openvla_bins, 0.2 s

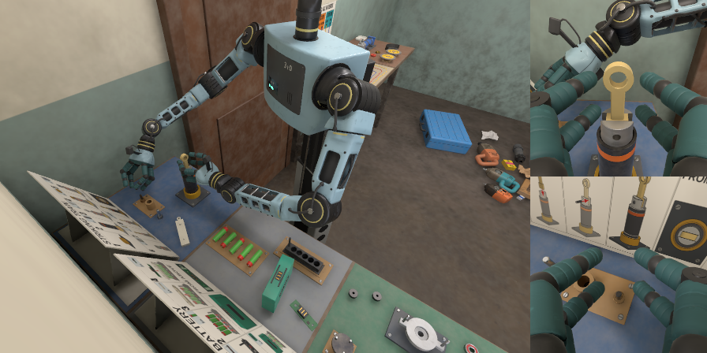R -479 32 987, -22 97 -13, -96 -20 19, 28, tips 19 -22 131, 19 22 131, -19 22 131, -19 -22 131. L -280 -50 966, -81 -43 40, 59 -56 58, 37, tips 18 27 131, 19 -27 131, -19 -26 131, -19 25 131. Base. Camera 1675, 2 -72 -69

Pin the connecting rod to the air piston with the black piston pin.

128 132 131 128 128 128 60 128 129 128 128 128 128 128 127 128 128 129 128 135 131 124 128 128 128 81 128 128 128 128 129 128 128 128 128 128 128 128 128 128 128
